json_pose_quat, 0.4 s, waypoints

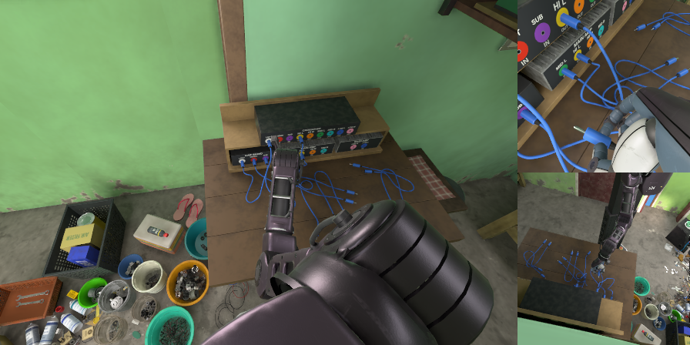R 408 -395 110, 55 18 -82, -36 -83 -42, 2, tips 14 28 90, 16 48 92, 5 38 52, -9 36 47, -18 35 43. Base. Head -41 54. Camera 105 -48 745, 45 -38 -81, -65 -76 0
{"arm": {"position": [0.408, -0.395, 0.110], "rotation": [0.161, -0.923, 0.239, -0.254], "gripper": 0.002, "thumb": [0.014, 0.028, 0.090], "index": [0.016, 0.048, 0.092], "middle": [0.005, 0.038, 0.052], "ring": [-0.009, 0.036, 0.047], "little": [-0.018, 0.035, 0.043]}, "base": [0.000, 0.000, 0.000], "head": [-0.711, 0.940]}

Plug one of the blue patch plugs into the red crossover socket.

{"arm": {"position": [0.452, -0.450, 0.133], "rotation": [0.219, -0.876, 0.334, -0.268], "gripper": 0.000, "thumb": [0.016, 0.041, 0.084], "index": [0.018, 0.035, 0.084], "middle": [0.005, 0.037, 0.053], "ring": [-0.009, 0.036, 0.046], "little": [-0.017, 0.034, 0.043]}, "head": [-0.710, 0.940]}
